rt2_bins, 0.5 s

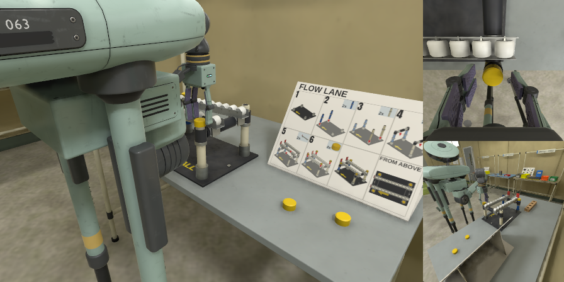R 457 99 214, 0 0 -100, -3 -100 0, 59. Base. Camera -71 -458 485, 65 63 -42, 69 -72 -2

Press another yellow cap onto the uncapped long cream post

0 173 71 151 128 128 128 124 128 128 128
